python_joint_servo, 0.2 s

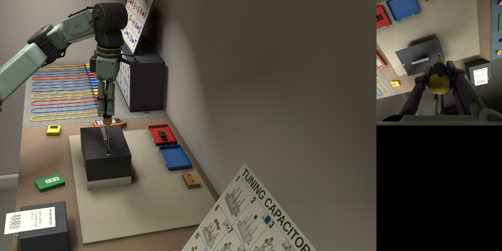R joints -49 111 60 105 -122 -114 129, 609 -55 284, -4 3 -100, -30 -96 -2, 32. Torso joints 618. Base. Camera 473 -1078 750, 31 84 -45, 95 -31 7
arm.servo_j([-0.859, 1.936, 1.040, 1.832, -2.127, -1.987, 2.254])
arm.gripper.move(0.032)
torso.move(0.618)
base.move(0.000, 0.000, 0.000)

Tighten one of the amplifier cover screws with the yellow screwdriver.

arm.servo_j([-0.864, 1.942, 1.045, 1.833, -2.132, -1.979, 2.210])
arm.gripper.move(0.023)
